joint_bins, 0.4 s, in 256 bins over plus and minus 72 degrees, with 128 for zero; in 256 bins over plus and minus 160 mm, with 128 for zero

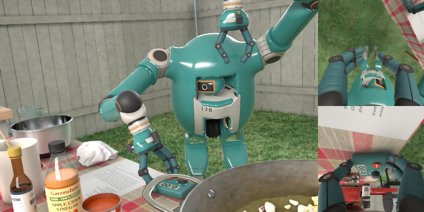R joints 74 50 -25 78 -109 84 62, 650 -212 22, 23 36 -90, -84 54 0, 74, tips 0 -49 145, 12 42 147, -12 42 147. L joints 148 51 -81 94 -57 98 -13, 438 29 322, 0 0 -100, 0 -100 0, 32, tips 0 25 145, 12 -24 147, -12 -24 147. Torso joints 369. Camera 1466 -149 401, -98 -7 -20, -6 99 -9

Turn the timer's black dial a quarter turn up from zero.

130 131 129 132 129 131 130 119 128 128 128 128 128 128 128 128 128 125 128 127 131 128 114 149 66 128 128 128 128 128 128 128 128 128 128
